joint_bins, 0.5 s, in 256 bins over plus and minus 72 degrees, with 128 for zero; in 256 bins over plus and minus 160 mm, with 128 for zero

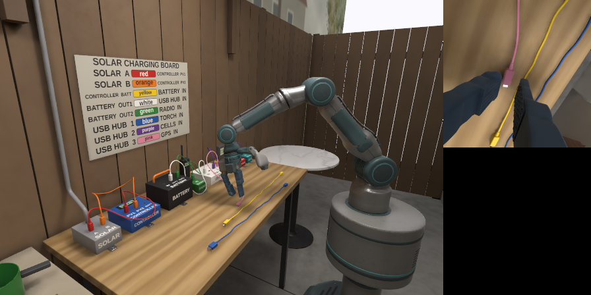R joints -43 35 87 9 71 -69, 416 403 54, -25 -4 -97, -92 -29 25, 22. Torso joints 26. Base. Camera -163 1153 513, 65 -71 -27, -74 -67 0

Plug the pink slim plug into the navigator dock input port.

129 131 133 129 120 126 62 128 128 128 128
